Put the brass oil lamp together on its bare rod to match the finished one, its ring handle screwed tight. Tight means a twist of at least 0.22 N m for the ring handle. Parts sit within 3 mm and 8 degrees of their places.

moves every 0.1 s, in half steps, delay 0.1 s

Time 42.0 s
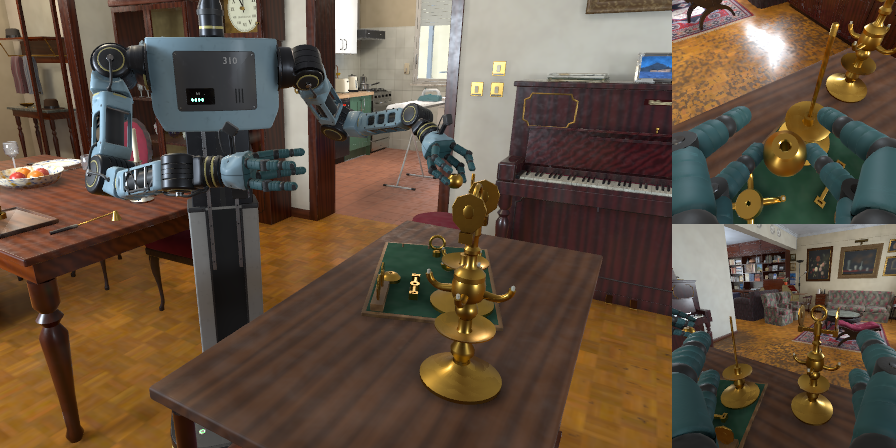C519 R481550477600494495495500400112t519434631i519566631m481566631r481434631e370566530 L576567548536553424410500457052t519534631i519466631m481477634r481526634e503549644

L501410377498488499500
L502424378498486499500
L502440383498486499500
L500464404498486499500e574476430
L501484430498488499500
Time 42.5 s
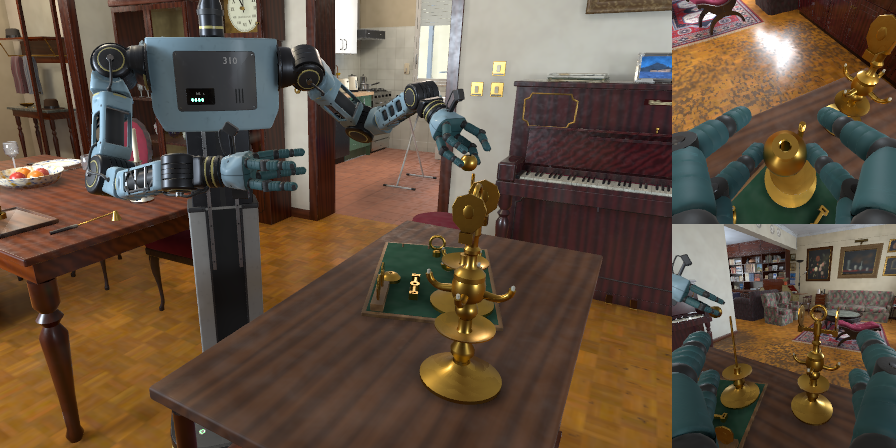C519 R481550477600494495495500400112t519434631i519566631m481566631r481434631e369566530 L577551524542553427413500450052t519534631i519466631m481477634r481526634e523548630

L498496460
hold
hold
hold
hold
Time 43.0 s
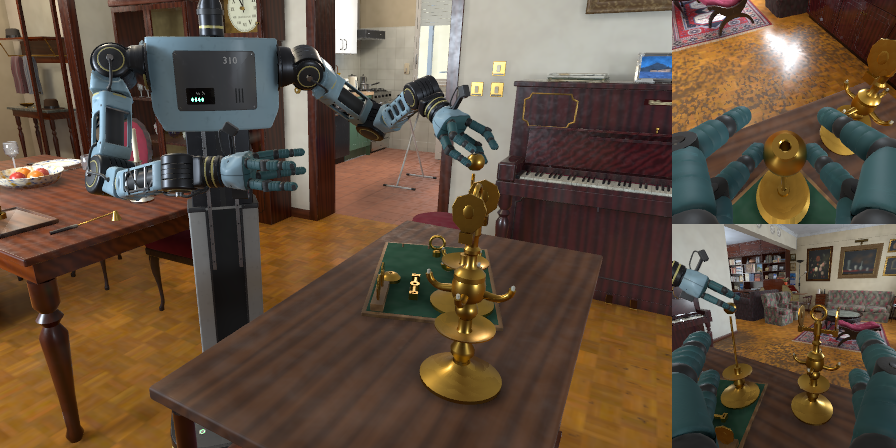C519 R481550477600494495495500400112t519434631i519566631m481566631r481434631e369566530 L577550515546553429416500445052t519534631i519466631m481477634r481526634e529546623

L496502502
L495506504
L495512506
L495518506
L496528505
L496540502
